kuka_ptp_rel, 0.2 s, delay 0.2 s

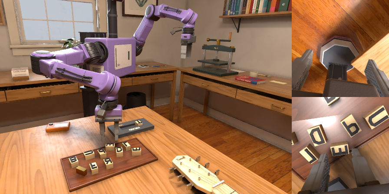R joints 120 94 52 97 57 99 31, 413 -543 61, 0 0 -100, -84 -54 0, 40. L joints 152 -1 29 79 14 -92 57, 519 70 320, 0 0 -100, 0 -100 0, 94. Torso joints 675. Base. Camera 829 -1079 444, -42 85 -31, 89 45 2

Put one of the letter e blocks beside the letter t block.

R: PTP_REL {A1 -0.76, A2 -0.39, A3 -1.48, A4 -0.31, A5 1.27, A6 -2.99, A7 1.34}
